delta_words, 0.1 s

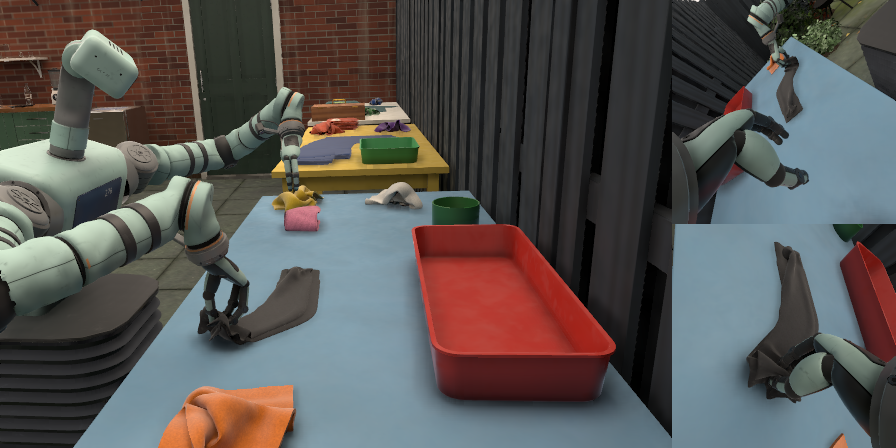R -203 387 782, -27 94 -20, 75 33 57, 2, tips 14 32 104, 18 47 105, 4 47 104. L -119 273 1270, 0 100 0, -16 0 99, 50, tips 13 -8 105, 18 -71 105, 3 -71 105. Base. Camera 425, -1 29 96, 100 4 0

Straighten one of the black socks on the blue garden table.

R right 8 up 3 away 6 tipnear 5 tipleft 6 close 2t501517493i499490496m500496498 L right 0 tipaway 0 close 1t500500500i500500500m500500500 B500500500
